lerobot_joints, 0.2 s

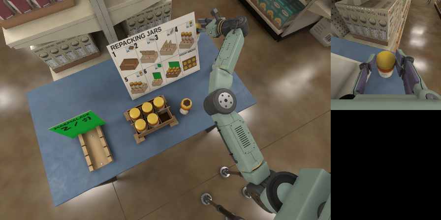R joints 15 104 95 60 130 74 -76, 894 -476 132, 84 -7 -54, -8 -100 0, 50. Torso joints 591. Base. Camera 563 184 823, 21 -25 -94, -76 -65 0
{"j1.pos": 14.7, "j2.pos": 103.7, "j3.pos": 95.2, "j4.pos": 59.6, "j5.pos": 130.4, "j6.pos": 74.2, "j7.pos": -76.4, "grip.pos": 41, "t1.pos": 591.1, "forward.pos": 0.0, "left.pos": 0.0, "turn_left.pos": 0.0}

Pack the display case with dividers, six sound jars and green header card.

{"j1.pos": 14.1, "j2.pos": 108.1, "j3.pos": 92.6, "j4.pos": 62.7, "j5.pos": 127.6, "j6.pos": 78.8, "j7.pos": -75.4, "grip.pos": 34, "t1.pos": 591.2, "forward.pos": -0.1, "left.pos": 0.0, "turn_left.pos": 0.0}
